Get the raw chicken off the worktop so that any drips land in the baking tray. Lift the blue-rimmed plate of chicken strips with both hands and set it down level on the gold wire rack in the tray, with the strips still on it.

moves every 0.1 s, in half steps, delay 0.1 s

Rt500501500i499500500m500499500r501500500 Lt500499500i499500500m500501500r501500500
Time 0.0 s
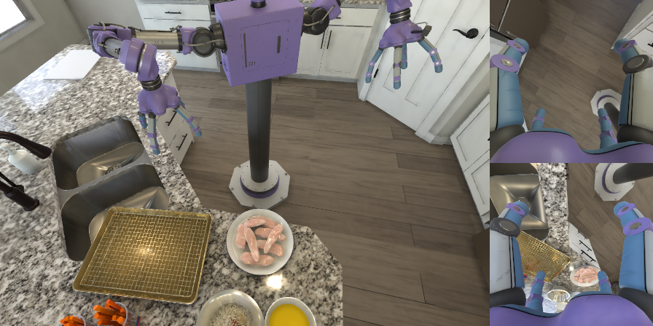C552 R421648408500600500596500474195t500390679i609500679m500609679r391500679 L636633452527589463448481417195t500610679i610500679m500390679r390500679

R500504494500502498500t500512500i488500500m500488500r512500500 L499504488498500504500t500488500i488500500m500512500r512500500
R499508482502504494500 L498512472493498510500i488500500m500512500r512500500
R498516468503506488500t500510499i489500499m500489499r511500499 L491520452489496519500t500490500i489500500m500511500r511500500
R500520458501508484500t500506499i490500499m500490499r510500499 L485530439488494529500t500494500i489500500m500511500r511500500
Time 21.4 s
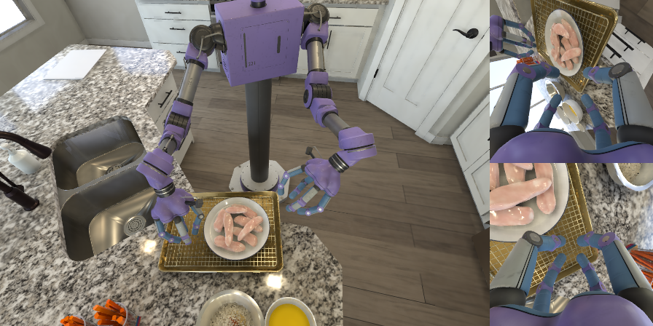C552 R433696324509589455409489460038t500471679i529500679m500529679r471500679 L532678349431568473524556579070t500545679i544500679m500455679r455500679

R469510478485520525500 L541494520
R471514478483522525500 L531498512
R473518477483522527500 L518500507
R475524481485520527500 L508500506
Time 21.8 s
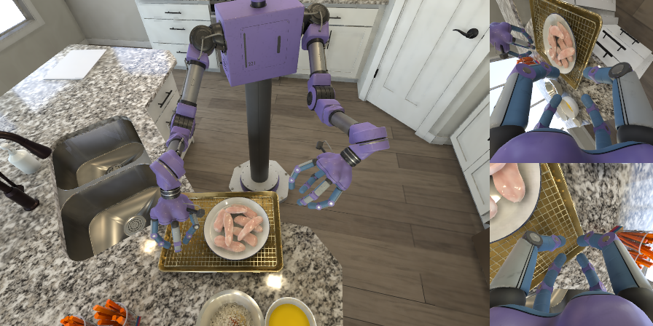C552 R426699319485583446408469477038t500471679i529500679m500529679r471500679 L538678352431568474524556579070t500545679i544500679m500455679r455500679

R477526483485520525500
R481530485483520525500 L500500500
R487534489485520525500
R492538492491512517500
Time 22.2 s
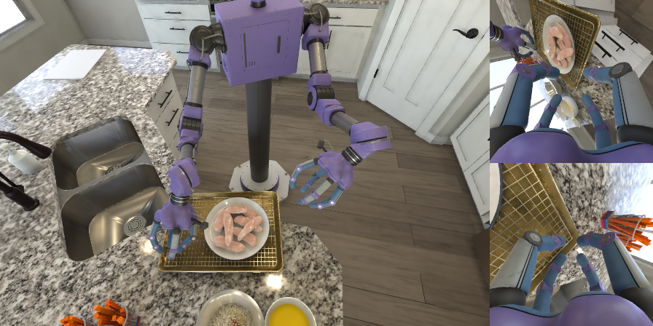C552 R421704316466574442412454492038t500471679i529500679m500529679r471500679 L538678352431568474525556579070t500545679i544500679m500455679r455500679

R494534494
R494528496
R500522500
R500512500
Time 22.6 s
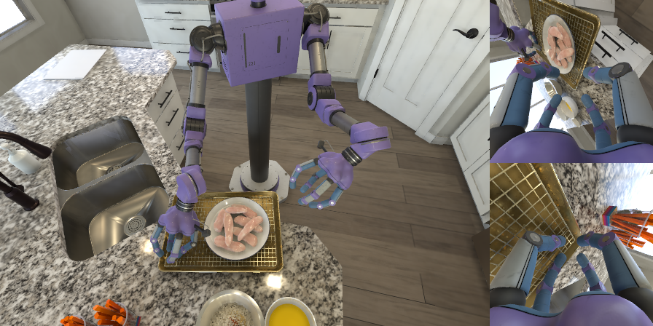C552 R420710315463572441413451495037t500473678i529500679m500529679r472501679 L538678352431568474525556579070t500545679i544500679m500455679r455500679

R500508502t500499501
R500508500
Rt500498502
Rt500497502
R496508500t500496502r499498501
R490508499
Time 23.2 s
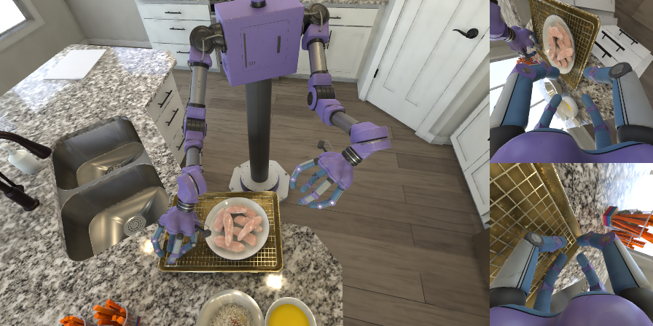C552 R420710315463572441413451495036t500474678i529500679m500529679r472501679 L538678352431568474525556579070t500545679i544500679m500455679r455500679

R482508497t500495502
R474508495t500495502r498498501
R462508492t500495502r497499501
R453508491t500495502
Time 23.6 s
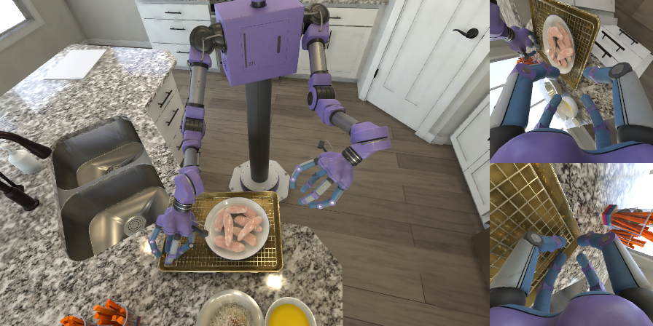C552 R416710314463572441413451495037t500473678i529500679m500529679r473497678 L538678352431568474524556579070t500545679i544500679m500455679r455500679

R443508489t500495502
R429510488r494504502
R417510487r494505502
R409510483r493507503 L500500498
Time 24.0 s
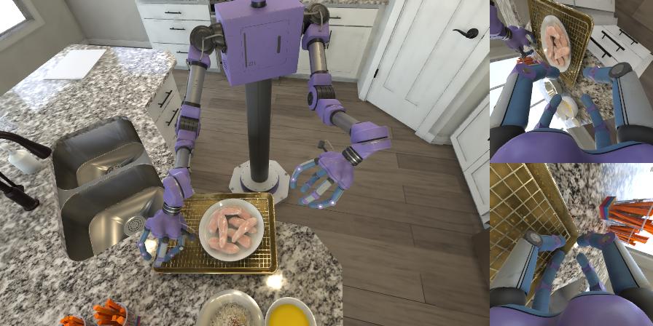C552 R406709312463572441412452495038t500471679i529500679m500529679r475492677 L538678352431568474524556579070t500545679i544500679m500455679r455500679

R401510481r492509503
R395510482r491510503
R391510482r491511503
R391510480r490512503 L498502500
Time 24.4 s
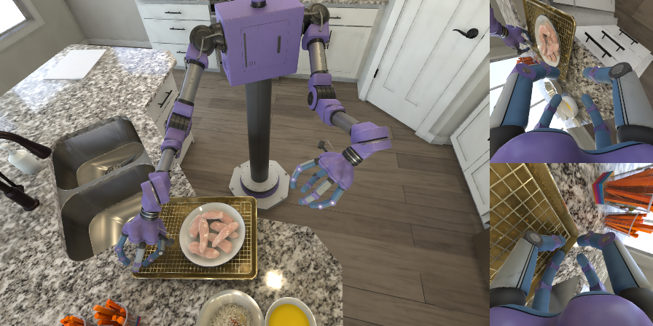C552 R387709307463573442412452495038t500471679i529500679m500529679r475492677 L538678352431568474524556579070t500545679i544500679m500455679r455500679

R393510480r490513504
R393510482r490513504
R397510484t500495502r489514504
R405508485r489515504
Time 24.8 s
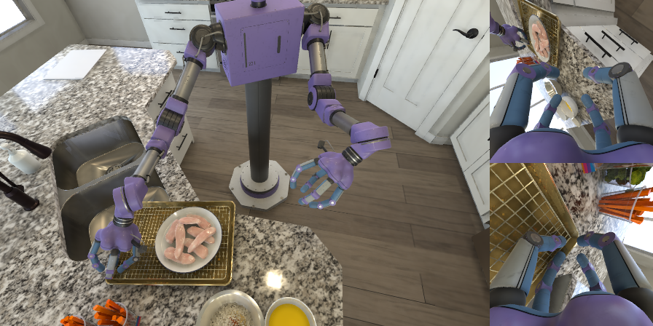C552 R364710302463573442412452495037t500472678i529500679m500529679r473496678 L538678352431568474524556579070t500545679i544500679m500455679r455500679

R417508489t500494502r489515503
R429508490r490515503
R441508491t500493502
R452508495r491513503
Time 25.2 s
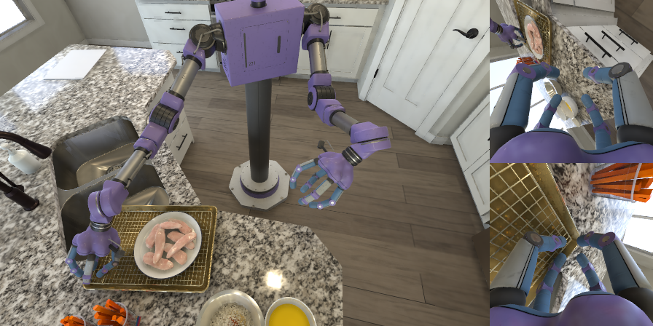C552 R351710299464572441412452495037t500473678i529500679m500529679r471501678 L538678352431568474524556579070t500545679i544500679m500455679r455500679

R466508498t500493503
R476508499t500493503r491511503
hold
Rt500493503
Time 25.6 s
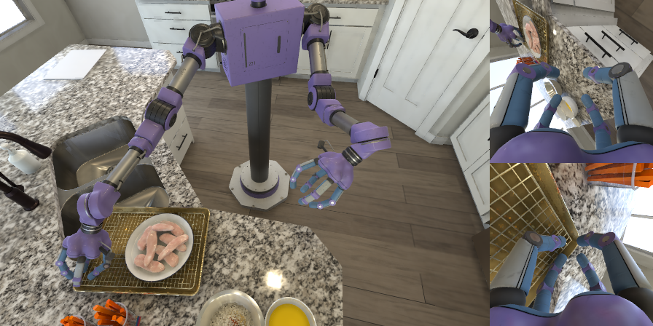C552 R346710298464572441413452495038t500472678i529500679m500529679r471502679 L538678352431568474524556579070t500545679i544500679m500455679r455500679

Rr491510503
Rr492510503
R492506504t500493503
R502496506r492509503
R513482509t500487503i506500500m500506500r485509502
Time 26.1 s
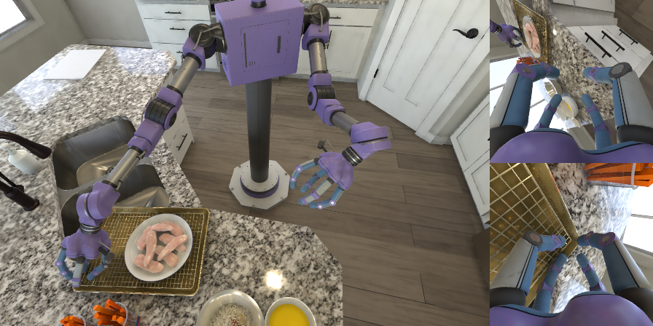C552 R347709298463572441413452495041t500469680i529500679m500529679r470504680 L538678352431568474525556579070t500545679i544500679m500455679r455500679

R519460511t500480501i513500500m500513500r477506501
R523438513t500489499r485497499
R521420519t500499498r498492498 L500500500
R515414525t500505498m500503500r506491498
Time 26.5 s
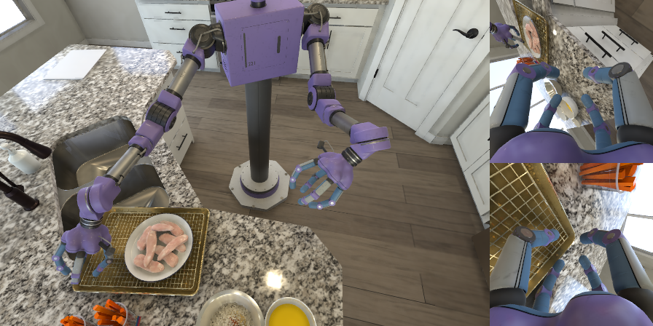C552 R351697302463572441413451495068t500454680i541500679m500541679r451506680 L538678352431568474524556579070t500545679i544500679m500455679r455500679

R514418527
R514428527 L500500500
R513446523t500501500r502499500
R509464518
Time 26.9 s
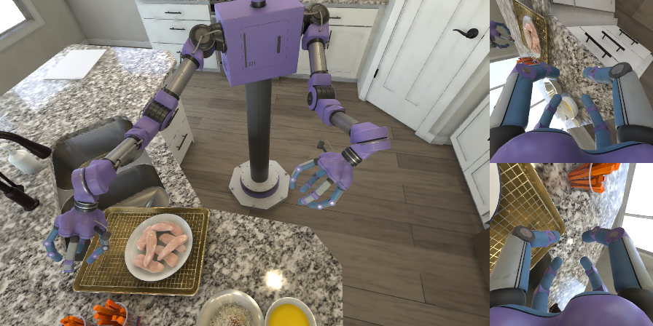C552 R354682307463572441413451495065t500458679i542500679m500542679r457500679 L538678352431568474525556579070t500545679i544500679m500455679r455500679

R505482510
hold
hold
R500500500
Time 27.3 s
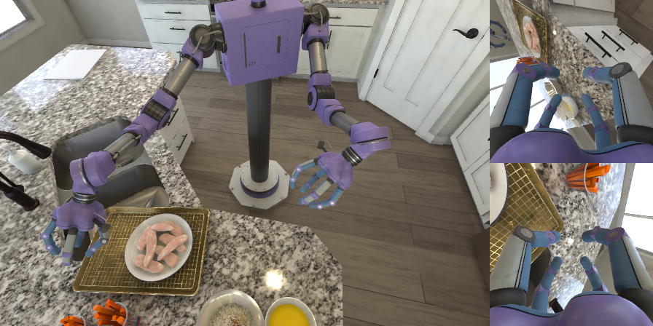C552 R354679309463572441413451495064t500458679i542500679m500542679r458500679 L538678352431568474525556579070t500545679i544500679m500455679r455500679

hold
hold
hold
hold
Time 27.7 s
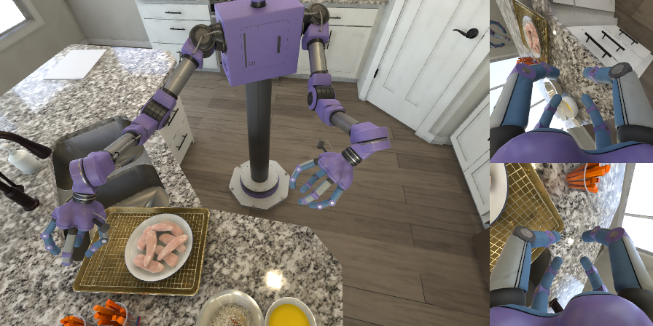C552 R354679309463572441413451495064t500458679i542500679m500542679r458500679 L538678352431568474525556579070t500545679i544500679m500455679r455500679

hold
hold
hold
hold
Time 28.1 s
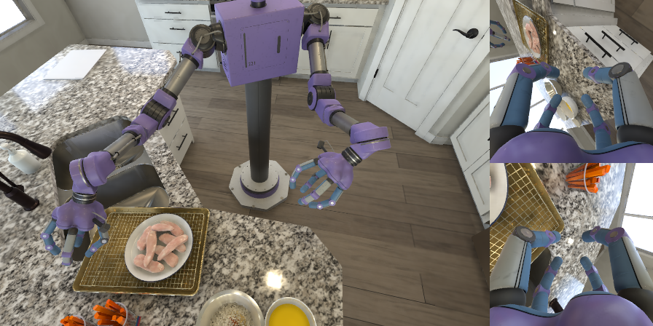C552 R354679309463572441413451495064t500458679i542500679m500542679r458500679 L538678352431568474525556579070t500545679i544500679m500455679r455500679

done
